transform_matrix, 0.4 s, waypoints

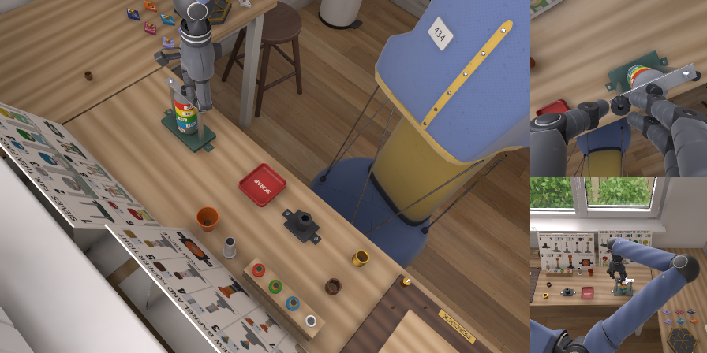R 664 -228 916, 0 -1 -100, -19 -98 1, 25, tips 0 -24 177, 15 24 178, -15 23 178. Base. Camera 894 359 1621, -33 -41 -85, -87 48 11
matrix: 0.982 -0.187 -0.003 0.664 -0.187 -0.982 -0.007 -0.228 -0.002 0.008 -1.000 0.916; gripper: 0.025; thumb: 0.000 -0.024 0.177; index: 0.015 0.024 0.178; middle: -0.015 0.023 0.178
base: 0.000 0.000 0.000

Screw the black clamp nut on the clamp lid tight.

matrix: 0.829 0.560 -0.006 0.662 0.560 -0.829 0.001 -0.228 -0.004 -0.004 -1.000 0.915
base: 0.000 0.001 0.000
